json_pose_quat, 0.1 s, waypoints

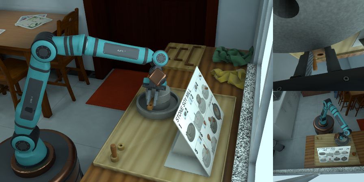R 750 249 885, 6 -62 -78, 100 9 0, 23. Camera 1247 -832 1759, -39 73 -56, 90 43 -7
{"arm": {"position": [0.750, 0.249, 0.885], "rotation": [0.243, 0.638, 0.696, -0.222], "gripper": 0.023}}

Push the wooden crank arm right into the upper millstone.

{"arm": {"position": [0.750, 0.250, 0.884], "rotation": [0.241, 0.634, 0.701, -0.221], "gripper": 0.044}}
